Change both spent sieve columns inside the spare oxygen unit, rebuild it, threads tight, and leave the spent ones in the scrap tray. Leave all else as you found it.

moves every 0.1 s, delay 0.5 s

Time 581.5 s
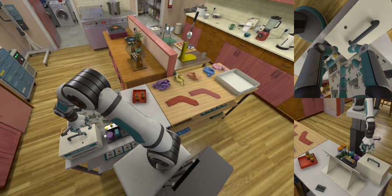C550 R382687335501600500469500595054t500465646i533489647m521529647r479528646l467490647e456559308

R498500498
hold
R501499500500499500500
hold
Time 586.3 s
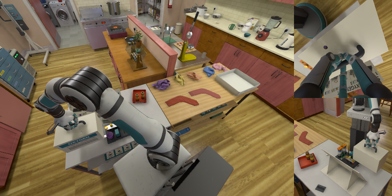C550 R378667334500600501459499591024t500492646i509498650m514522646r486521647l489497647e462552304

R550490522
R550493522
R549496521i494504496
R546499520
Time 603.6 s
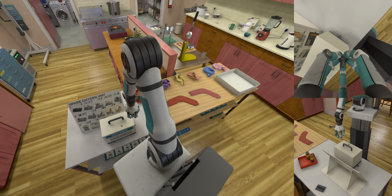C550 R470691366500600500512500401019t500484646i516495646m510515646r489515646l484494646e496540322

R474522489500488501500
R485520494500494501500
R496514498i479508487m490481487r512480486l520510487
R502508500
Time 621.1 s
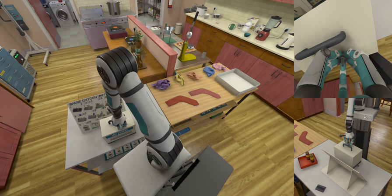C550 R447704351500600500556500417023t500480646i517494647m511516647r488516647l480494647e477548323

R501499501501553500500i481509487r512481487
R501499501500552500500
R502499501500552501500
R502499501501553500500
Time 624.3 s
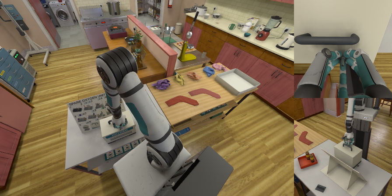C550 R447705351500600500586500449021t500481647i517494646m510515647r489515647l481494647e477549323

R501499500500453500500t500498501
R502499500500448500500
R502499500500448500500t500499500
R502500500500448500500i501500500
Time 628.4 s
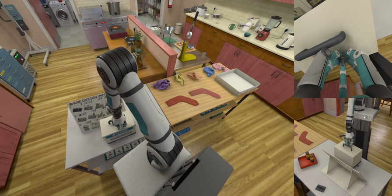C550 R447705351500600500555500416021t500482647i517494646m511515647r489515647l481494646e477549323

R501500501500552501500
R501499501500553500500
R501499501500553500500
R501500501500553500500
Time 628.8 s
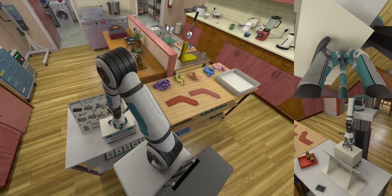C550 R447705351501600500487500401019t500483646i516494645m511513646r490515646l482495646e477549323

R501500501500553500500l521504488
R502499501500552500500
R502499501501552500500
R502500501501553500500
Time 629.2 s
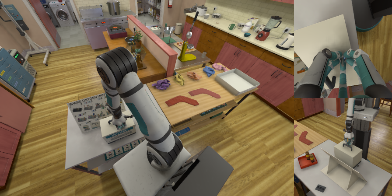C550 R447705351500600500420500439019t500483646i516495646m511513646r489515646l482495646e477549323

R502500501500553500500m483483485
R502500501500553501500
R502500501500552500500
R502499501500552500500
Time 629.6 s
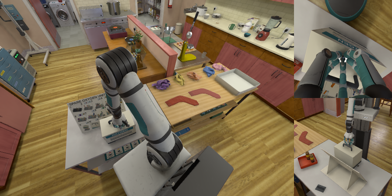C550 R447705351500600500401500514019t500483646i516495646m511513646r489514646l483495646e477549323

R502500500500553500500
R503500500500553500500
R503500500500553500500
R503500500500553500500
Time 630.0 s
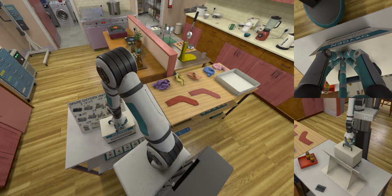C550 R447705351500600500441500581019t500482646i516494646m510514646r490514646l483495646e477549323

R503500500500552500500t500516490i482509488m485482485
R502500500501552500500
R502500500501553500500
R502499500500553500500
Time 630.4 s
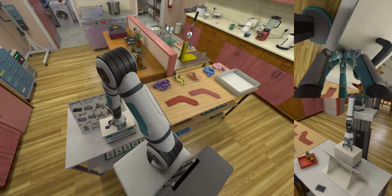C550 R447705351500600500517500599019t500482646i516494646m510514646r489514646l483494646e477549323

R502499500500552500500
R502500499500552500500i482507489m486482486r515482486l522505487
R502500499500553500500t500516491i483507490m487483487r514483487l521505488
R502499500500539500500t500508497i492503496m493491495r507491495l510503495
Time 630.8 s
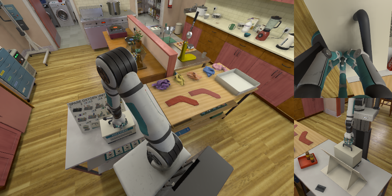C550 R447705351500600500582500557019t500482646i516495646m509514646r489514646l482494646e477549323

R502498499t500499500i500501500m499500500r499500500l500500501
R502496499i501500500m500501500l499500500
R502495499t500500499r499500499
R501494499500499500500t500500499i500500499m500501499r500500499l500500499
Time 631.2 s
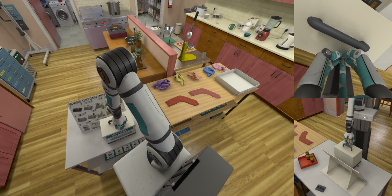C550 R447705351500600500598500481019t500482646i516495646m510514646r489514646l482494646e477549323

R501495499501498500500t500499499i501500499r499502500l499499499
R502498499500486500500t500497500i503499500m503504500r498504500l497499500
R502500500500467500500i504499500
R501501501500456500500t500498501i503499501
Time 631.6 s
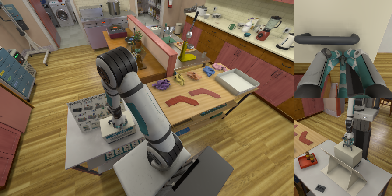C550 R448704351500600500586500449023t500480647i518494647m511515647r488515647l481494647e477548323

R501500500500453500500i502499501
R501500499500453500500
R502500499500452501500
R502500500499452500500i501500500
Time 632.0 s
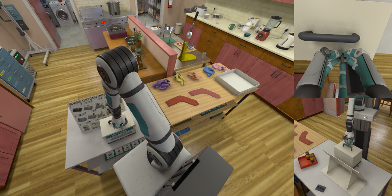C550 R447703350501600500591499457025t500479646i518494645m511516646r487516646l480493646e478547322

R502500501499453500500t500501500i500501500r500501501
R501502501500465500500t500504500i497501500m498497500r502498501l503501500
R501504501500483500500t500506500i496501500m498496500r503497500l504501500
Rt500506500i495501500m498496500r504496500l504501500
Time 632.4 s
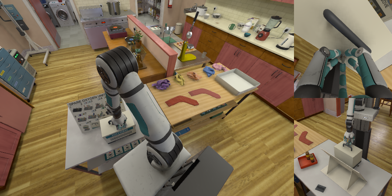C550 R447703350501600501597499525030t500477647i521493646m513519646r486518646l478493646e478548322

R501501500t500500499i499500500m497496500r504495500l505502500
Rm498498500l502501500
Rt500506497i494502497m497496497r503496497l505501497
Rt500513495i485505492m492489492r507489492l513504492
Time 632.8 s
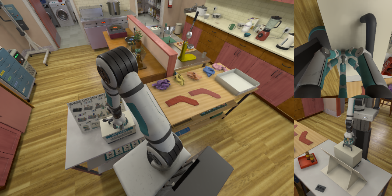C550 R448704351500600500562500578029t500478647i521493647m513518647r486519647l479493646e477548322

R501500500500511500500t500518492i478507487m488483487r512483487l520507487
R502499500500527501500t500519490i477508485m487481486r514481485l522507486
R502499500501530501500t500516492i481507489m489483489r512483488l519505489
R502499501501522500500t500513493i484506491m491486491r509486490l516503491
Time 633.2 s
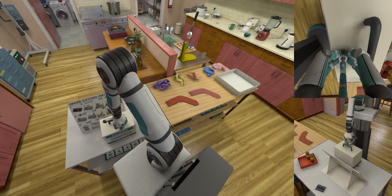C550 R447705351501600500558500581022t500480647i519494647m511515647r489515648l482494647e477549323

R502499501500519500500t500515492i482506490m490484490r510484489l518503490
R502499500500523500500t500517491i480507488m489483488r512482487l520504488
R502499500500519500500t500518489i478508485m487481485r513481485l522506486
R502499501500509500500m488481486
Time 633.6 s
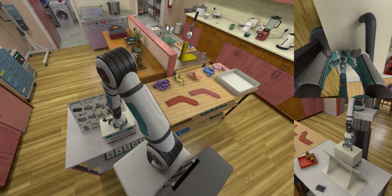C550 R447705351500600500573500569019t500483647i517494646m510515646r490514646l483495646e477549323

hold
R502499500t500518490i478508486
hold
R502499500500512500500
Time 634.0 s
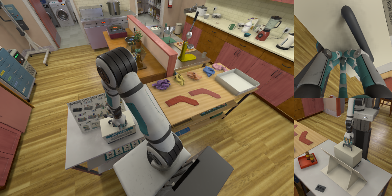C550 R447705351500600500592500540019t500482647i517494646m510514646r490514646l483494646e477549323

R502499500500532500500
R502499501500537500500
R502499501500530500500
R502499500500525500500
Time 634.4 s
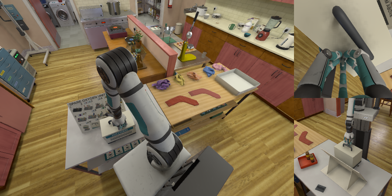C550 R447705351500600500595500532019t500483647i517494646m510514646r490514646l483495646e477549323

R502499500500525500500i479509486l523505486
R502499501500520500500
R502499501i479512486r510479486l522503487
hold
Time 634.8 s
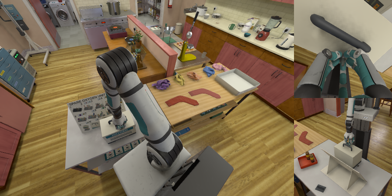C550 R447705351500600500600500491019t500483647i517494646m510514646r490514646l483495646e477549323

R502499501m484484487r507477486l522501487
Rt500517490i479510486m485484487r509479486l521502487
Rt500508496i490506495m492492495r504489495l511500495
R502497501t500499500i499500500m500499500r501500500l500501500
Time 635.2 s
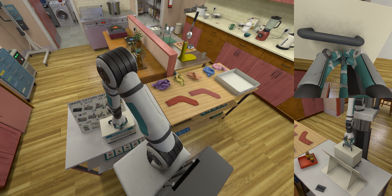C550 R447705351500600500592500461019t500483647i516492646m513512646r493516646l483496646e477549323

R502496500500499499500i501500500m501500500r500501500l499500500
R502495500m500500499r500500499
R502494500500498500500t500500499i500501499m500501499r500500499l500499499
R502495499t500499499i501500499m501502499r499501499
R502497499500487500500t500496500i503499500m502503500r497503500l497498500
R501499499500469500500i504500500m501504500r496502500
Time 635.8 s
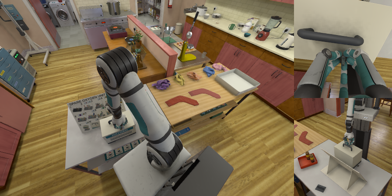C550 R447705351500600500592500461022t500481647i518492647m513513647r492517647l482496647e477549323

R501500500500457500500m500503501r496501501l497498501
R502501500500454500500m499503501r497500501
R502501500500455500500r498500501
R502500500500455500500
